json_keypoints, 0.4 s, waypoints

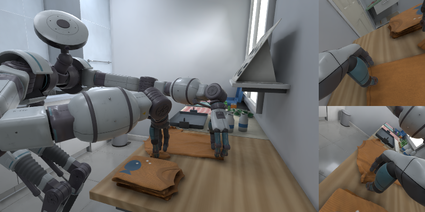R 712 -196 36, 1 2 -100, 13 99 2, 45, tips 22 25 153, 30 91 155, 6 91 154. L 948 -146 37, 0 -1 -100, -17 99 -1, 50, tips 21 -23 153, 30 -93 155, 6 -93 154. Base. Camera 816 -887 358, -15 97 -19, 99 15 1
{"right": {"points": [711.0, -198.4, 156.2, 707.2, -228.4, 35.5, 716.0, -163.6, 36.9], "thumb": [21.6, 25.0, 152.8], "index": [30.1, 90.6, 154.5], "middle": [5.5, 90.9, 154.5]}, "left": {"points": [948.0, -144.3, 156.5, 942.1, -111.2, 36.2, 954.0, -179.8, 36.9], "thumb": [21.0, -23.1, 153.3], "index": [29.8, -93.0, 154.7], "middle": [6.0, -93.3, 154.4]}, "base": [0.0, 0.0, 0.000]}

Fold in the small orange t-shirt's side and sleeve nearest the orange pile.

{"right": {"points": [711.2, -198.9, 142.3, 707.6, -228.7, 21.7, 716.3, -164.4, 23.0], "thumb": [21.3, 24.5, 153.2], "index": [30.1, 90.1, 154.6], "middle": [5.5, 90.8, 154.4]}, "left": {"points": [948.4, -145.9, 141.5, 942.3, -113.1, 21.0, 954.6, -181.8, 21.9], "thumb": [21.2, -22.9, 153.3], "index": [29.7, -93.2, 154.7], "middle": [6.1, -93.6, 154.3]}, "base": [0.0, -0.1, 0.000]}
